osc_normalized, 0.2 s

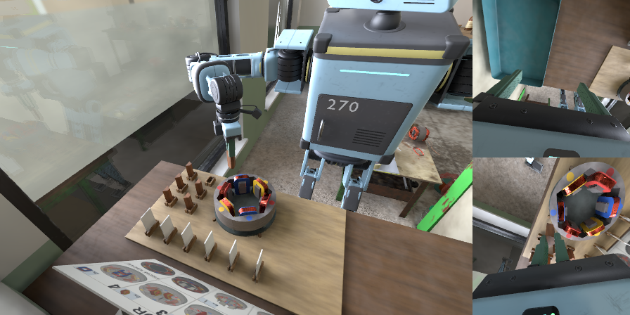R 330 -360 1045, 0 -1 -100, 79 62 0, 14. L 530 371 1229, 0 0 -100, 0 -100 0, 110. Base. Camera 840 -101 1474, -71 -33 -63, -39 92 -5

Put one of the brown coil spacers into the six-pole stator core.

[-0.006, 0.190, 0.002, 0.007, 0.004, -0.422, 0.86, 0.000, 0.000, 0.000, 0.000, 0.000, 0.000, -1.00, 0.000, 0.000, 0.000]
